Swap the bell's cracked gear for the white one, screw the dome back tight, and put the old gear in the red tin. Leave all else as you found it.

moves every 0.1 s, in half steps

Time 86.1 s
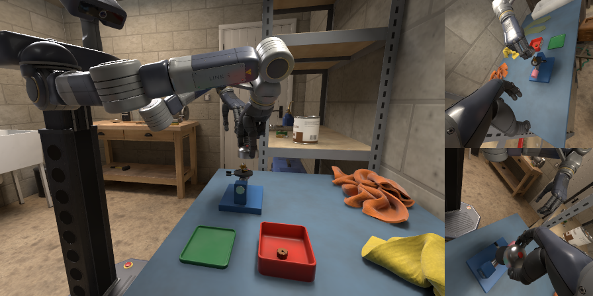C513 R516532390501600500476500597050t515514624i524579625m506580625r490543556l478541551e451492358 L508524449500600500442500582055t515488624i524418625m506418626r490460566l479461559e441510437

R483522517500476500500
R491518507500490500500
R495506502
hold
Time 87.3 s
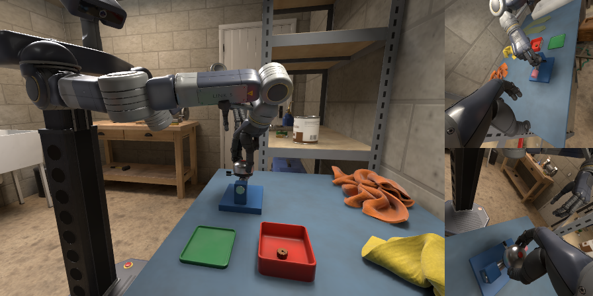C513 R514543392500600500466500594050t516514624i524579625m506579625r490543556l478541551e452496360 L508524449500600500442500582055t515488624i524418625m506418626r490460566l479461559e441510437

hold
hold
hold
R497502501500514500500
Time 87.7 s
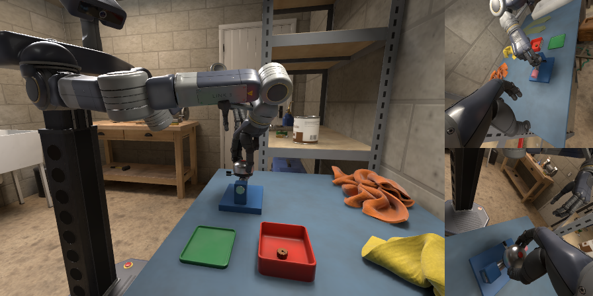C513 R514543392500600500467500594050t516514624i524579625m506579625r490543556l478541551e452496360 L508524449500600500442500582055t515488624i524418625m506418626r490460566l479461559e441510437

R497502501500534500500
R497502501500566500500
R497502501500592500500
R497502501500602500500e424518422
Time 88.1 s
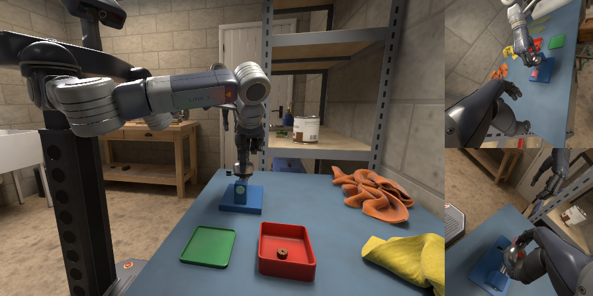C513 R514543392500600499520501598050t516515624i524579625m506580625r490543556l478541551e442501347 L508524449500600500442500582055t515488624i524418625m506418626r490460566l479461559e441510437

R497502501500604500500
R497502501501598498500
R497502501501590498500e456472463
R497502501500586500500
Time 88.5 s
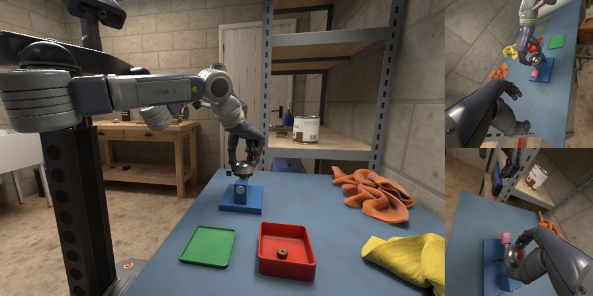C513 R514543392500600500579500561050t516515625i524579625m506580625r490543556l478541551e429498336 L508524449500600500442500582055t515488624i524418625m506418626r490460566l479461559e441510437

R497502501500582500500e493464491 Le501500503
R497502501500580500500
R497502501500582500500
R497502501500584500500
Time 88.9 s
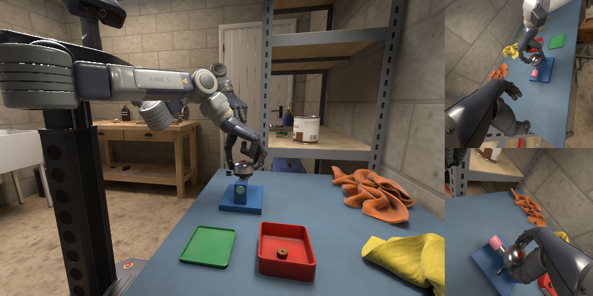C513 R514543392500600500600500505050t516515625i524579625m506580625r490543556l478541551e429491335 L508524449500600501442500582055t515488624i524418625m506418626r490460566l479461559e441510437

R497502501498588499500
R497502501498596499500e563486555
R497502501500606500500
R497502501500610500500e575498582
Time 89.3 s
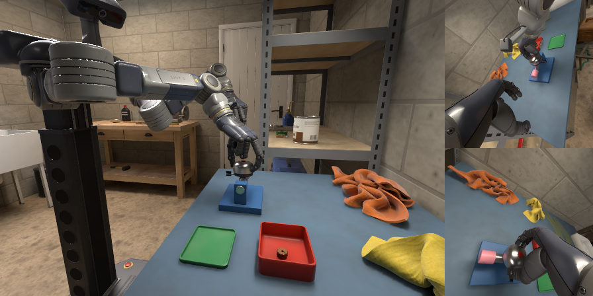C513 R514543392500600501577500436050t516515625i524579625m506579625r490543556l478541551e441488345 L508524449500600501442500582055t515488624i524418625m506418626r490460566l479461559e441510437

R497502501497610501500
R497502501497610501500e563506595
R497502501499610502500e553484596
R496502501499610502500e542462596
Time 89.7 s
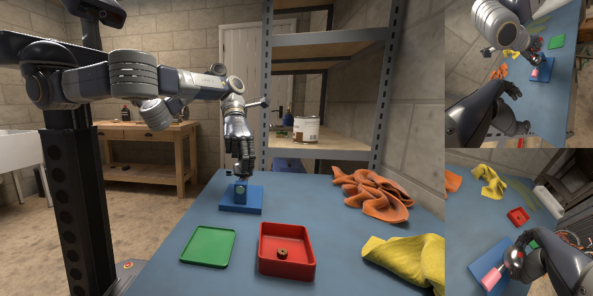C513 R514543392499600500506500400050t516514625i524579625m506579625r490543556l478541551e454487364 L508524449500600500442500582055t515488624i524418625m506418626r490460566l479461559e441510437

R496502501498608499500e535464598
R497502501498590499500e524490581
R497500501500564500500t501532492e515502559
R496496501500534500500
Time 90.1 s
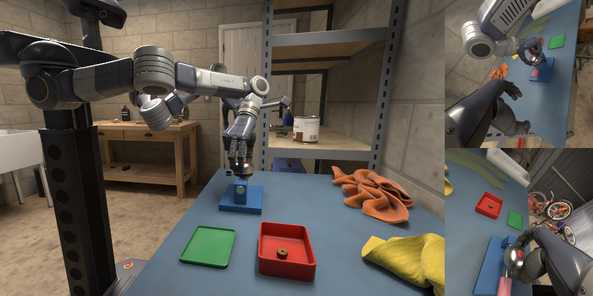C513 R514543392500600500449500414050t516514625i524579625m506579625r490543556l478541551e460482380 L509524449500600500442500582055t515488624i524418625m506418626r490460566l479461559e441510437

R496492501500512500500e503492516
hold
R496492501
hold
hold
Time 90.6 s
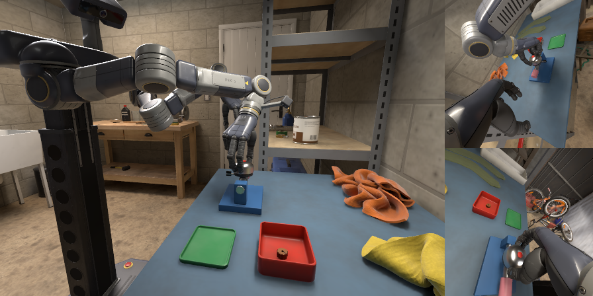C513 R514542392500600500448500415050t516514625i524579625m506579625r490543556l478541551e460481382 L509524449500600500442500582055t515488624i524418625m506418626r490460566l479461559e441510437

R496498501498502499500t501526495i498489499m500486497
R496502501t500510499i499496500m500495499
R496502501500502500500t500499500i500501500m500501500
Rt500498500i500502500m500502500
